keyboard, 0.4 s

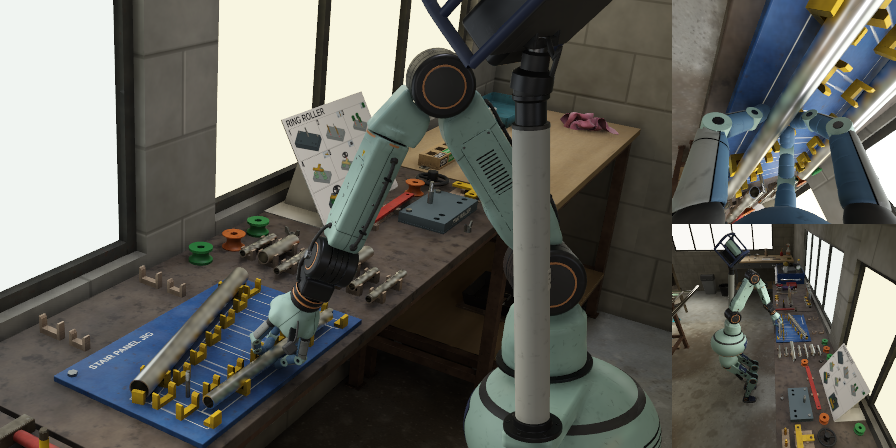R -64 847 1419, -40 88 26, -76 -47 45, 19, tips 0 -26 147, 10 9 143, -9 9 142. Base. Camera 1707, 3 38 92, 100 -7 0

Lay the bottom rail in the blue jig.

> f1 x1 thumb 0 -17 6 index 4 9 4 middle -5 7 3
